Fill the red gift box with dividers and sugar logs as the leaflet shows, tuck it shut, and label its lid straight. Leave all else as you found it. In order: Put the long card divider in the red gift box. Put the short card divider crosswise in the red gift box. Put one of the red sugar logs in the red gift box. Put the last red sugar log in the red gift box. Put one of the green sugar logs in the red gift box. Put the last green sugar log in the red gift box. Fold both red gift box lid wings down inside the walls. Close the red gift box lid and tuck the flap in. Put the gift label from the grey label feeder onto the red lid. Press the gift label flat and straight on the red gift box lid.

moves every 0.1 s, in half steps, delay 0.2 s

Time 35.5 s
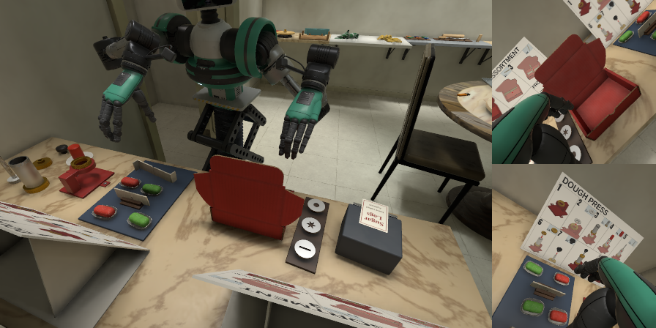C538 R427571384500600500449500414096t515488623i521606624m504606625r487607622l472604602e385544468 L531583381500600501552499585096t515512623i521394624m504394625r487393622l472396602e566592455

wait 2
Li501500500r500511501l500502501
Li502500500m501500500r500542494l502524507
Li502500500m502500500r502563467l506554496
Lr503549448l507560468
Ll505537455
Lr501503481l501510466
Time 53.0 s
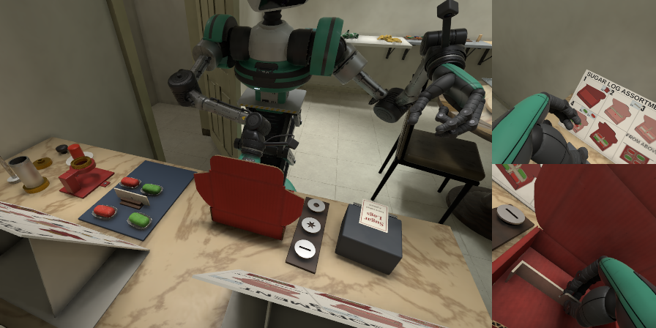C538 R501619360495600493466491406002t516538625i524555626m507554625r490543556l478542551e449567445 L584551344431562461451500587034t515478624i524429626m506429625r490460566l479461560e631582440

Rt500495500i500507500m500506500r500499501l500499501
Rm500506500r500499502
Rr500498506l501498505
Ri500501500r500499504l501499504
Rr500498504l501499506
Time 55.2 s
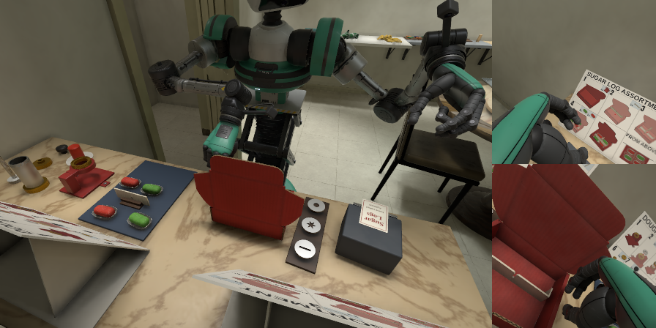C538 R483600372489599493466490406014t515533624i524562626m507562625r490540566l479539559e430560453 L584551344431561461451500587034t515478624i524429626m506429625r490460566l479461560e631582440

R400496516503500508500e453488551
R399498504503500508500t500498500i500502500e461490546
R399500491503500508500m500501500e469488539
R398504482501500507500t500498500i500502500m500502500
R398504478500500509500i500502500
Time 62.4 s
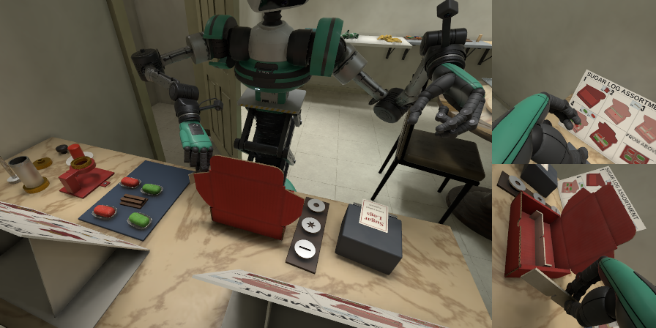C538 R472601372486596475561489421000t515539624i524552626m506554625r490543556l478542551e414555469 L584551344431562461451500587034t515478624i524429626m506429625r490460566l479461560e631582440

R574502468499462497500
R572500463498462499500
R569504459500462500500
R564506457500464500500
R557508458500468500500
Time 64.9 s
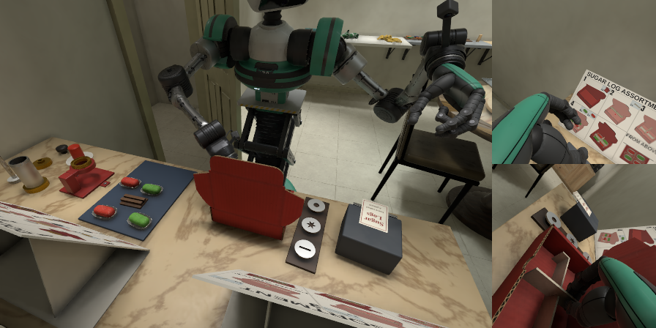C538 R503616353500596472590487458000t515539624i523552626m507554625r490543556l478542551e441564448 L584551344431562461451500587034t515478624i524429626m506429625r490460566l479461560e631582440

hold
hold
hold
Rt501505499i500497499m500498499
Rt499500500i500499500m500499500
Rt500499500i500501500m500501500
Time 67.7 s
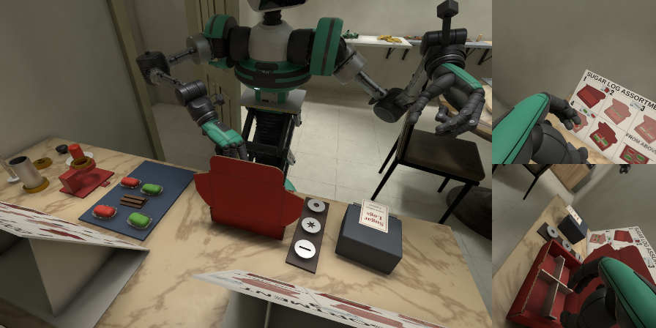C538 R486595373499597477585489449038t515521625i523573626m506574626r490540566l478539559e417553465 L584551344431561461451500587034t515478624i524429626m506429625r490460566l479461560e631582440

R424488518520532496500t500493500i500507500m500506500
R428488518519530498500t500497500i500503500m500502500
R431490517517528497500t501494500i500506500m500506500
R441492513514524498500
R458494509512518499500
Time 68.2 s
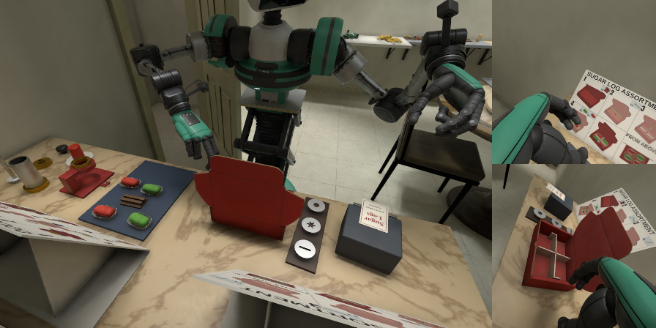C538 R467592378499600493568496426052t514513625i523580626m506580626r490540566l478539559e411550473 L584551344431561461451500587034t515478624i524429626m506429625r490460566l479461560e631582440

R478494505507510499500
Rt500499500
hold
R500500500
hold
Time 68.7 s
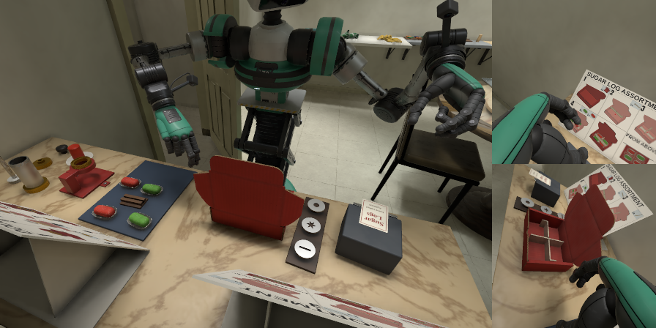C538 R459591380500600500559500419059t515509625i523584626m506584626r490540566l478539559e409549475 L584551344431562461451500587034t515478624i524429626m506429625r490460566l479461560e631582440

Rt500499500i500502500
Rt500495500i498507500m499489496
Rt500487500i495514500m499470480
Rt500482499i494518498m500464462
Rt500484498i494514497m501474460
Ri496507498m501490475
Rm501497490
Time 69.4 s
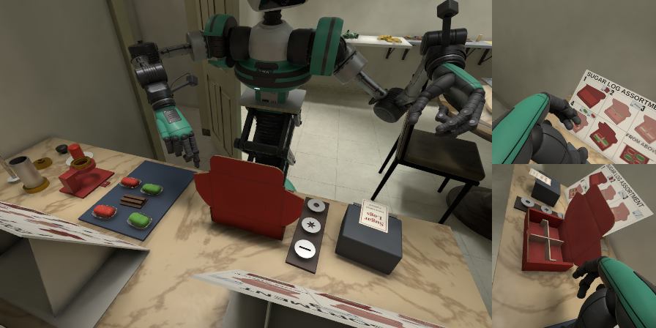C538 R459591380500600500559500419066t515493624i518601625m505548595r490540566l478539559e409549475 L584551344431562461451500587034t515478624i524429626m506429625r490460566l479461560e631582440

Rm500499494
Rm500500495
hold
R497500501t500502501i500498501
R489502499500502500500
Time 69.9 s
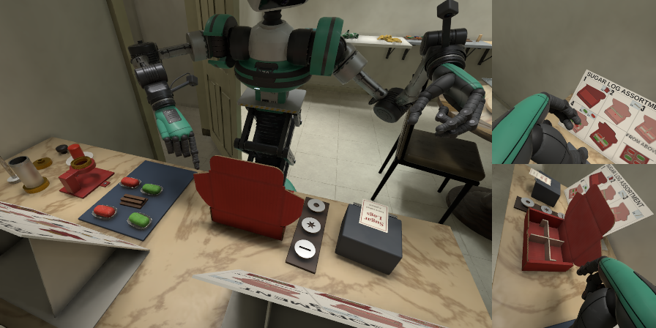C538 R459591380500600500559500419072t515488623i515606624m506543575r490540566l478539559e409549475 L584551344431562461451500587034t515478624i524429626m506429625r490460566l479461560e631582440

R476506500500504500500t500506501i500496501
R459510499499510497500t500504501i500495501
R446512502500516496500t500506501i500495501e487498525
R443514505501524494500t500505500i500499499
R444514507501528494500t500507500i500499499
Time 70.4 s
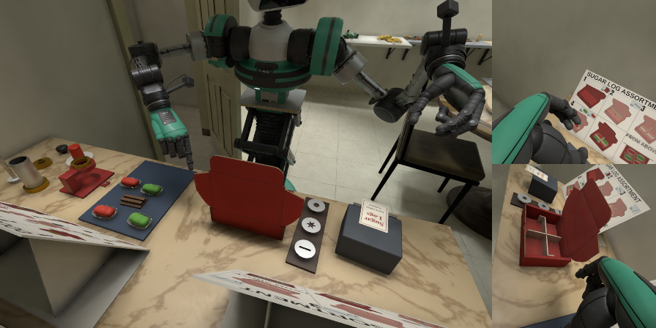C538 R453593380501600500554499416062t515493624i515596626m506543574r490540566l478539559e408549479 L584551344431561461451500587034t515478624i524429626m506429625r490460566l479461560e631582440

R448516509501530494500t500503499i500497498
R448514509501532494500t500506500
R447514511502532495500t500505500i500498498
R445514510502532495500t500508500i500495499
R448516509501532494500t500505500i500495500
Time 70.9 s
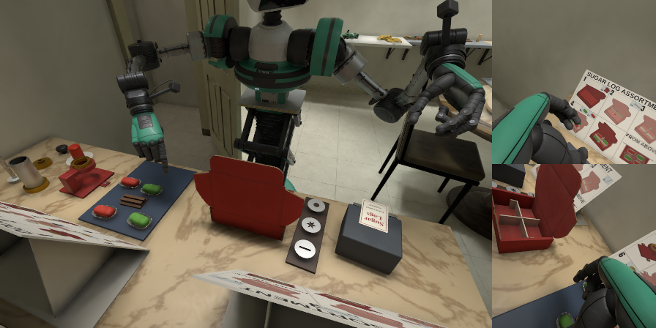C538 R438597382507600500530497405049t515502624i515590626m506543574r490540566l478539559e404550487 L584551344431561461451500587034t515478624i524429626m506429625r490460566l479461560e631582440

R448516509501532494500t500506500i500494500
R448514509501530494500t500510500i500495500
R448514509502530492500t500511500i500493500
R445514510502532492500t500510500i500489500e494494522
R448516509501532494500t500499500i500497500
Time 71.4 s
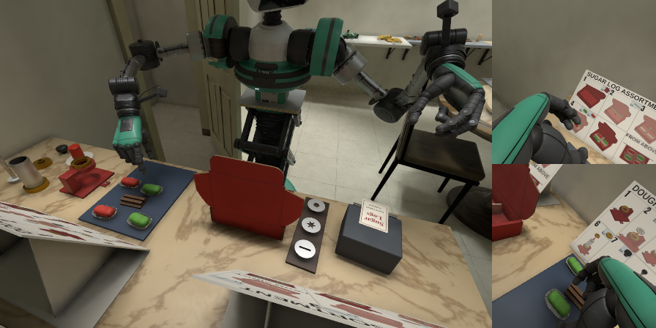C538 R425601384514599498502498400034t515514624i515582625m506543574r490540566l478539559e403551493 L584551344431561461451500587034t515478624i524429626m506429625r490460566l479461560e631582440

R448516509500530496500t500504499i500493499m500500498r500500498l501500499
R448520509501528494500t500502500i500496500m500501500r499500500l501500500
R445528510501522494500t500504500i500496500m500500501r500500501
R448536509502516496500t500503500i500497500r500500501l500500501
R459536508t500504500
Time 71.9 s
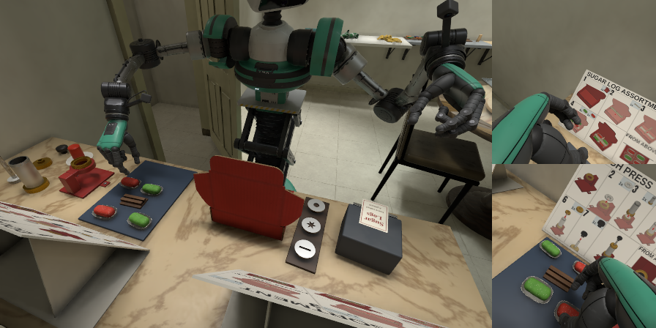C538 R412605386519598495477499403022t515520624i515572625m506543573r490540565l479539559e402550497 L584551344431561461451500587034t515478624i524429626m506429625r490460566l479461560e631582440

R473526505i500496500m500500499r500500499l500500499
R488514503499502502500t500501500i500499500m500501500r500501500l500499500
Rt500501500i500498500r500501500l501500500
Ri500501500m500500501r500500501l500500501
hold
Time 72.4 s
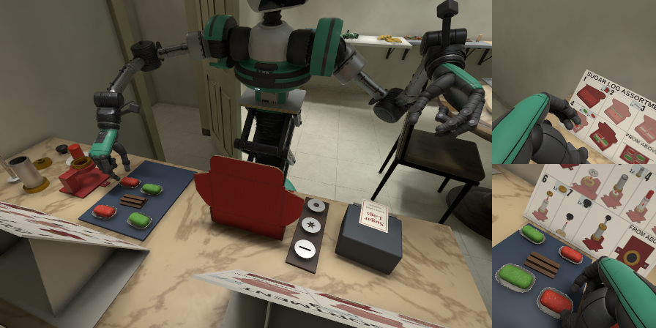C538 R403613388520598494470500405017t515524624i516568625m506544574r490540566l479539559e402552498 L584551344431562461451500587034t515478624i524429626m506429625r490460566l479461560e631582440

R500502500
R502510501i499500500
R505520502500498500500
R504524502
R501522503
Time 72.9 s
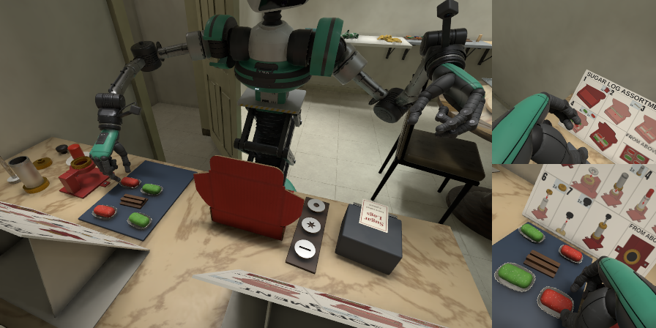C538 R403615388519598494470500405016t515525624i515569625m506543575r490540567l478539560e402553498 L584551344431562461451500587034t515478624i524429626m506429625r490460566l479461560e631582440

hold
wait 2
R500500500
hold
R500504500
R500506500
